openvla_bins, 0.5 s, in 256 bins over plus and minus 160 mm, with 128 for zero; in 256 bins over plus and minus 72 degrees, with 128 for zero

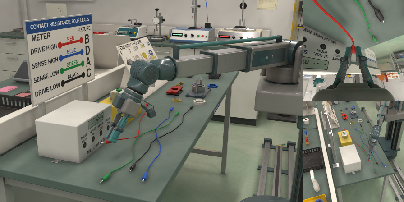R -124 112 1110, -45 89 2, 48 26 -84, 11. Base. Camera 530, 0 -95 -30

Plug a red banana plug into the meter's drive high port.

112 134 129 128 176 143 0 128 128 128
